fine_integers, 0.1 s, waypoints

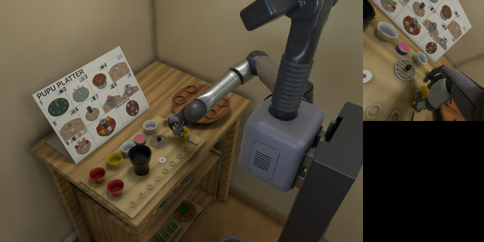R 452 -89 66, 0 0 -100, 97 -26 0, 16, tips 13 19 90, 14 58 90, 5 37 61, -9 34 54. Base. Camera -109 624 975, 44 -59 -68, -80 -60 0
45206,-8905,6577,24900,19121,65,1585,1349,1889,8981,1441,5801,8971,512,3667,6099,-859,3387,5414,0,0,0

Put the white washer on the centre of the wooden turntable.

43528,618,3661,24067,20183,6,2417,1317,1397,9044,1303,6473,9159,510,3686,6288,-859,3384,5488,18,-19,-1
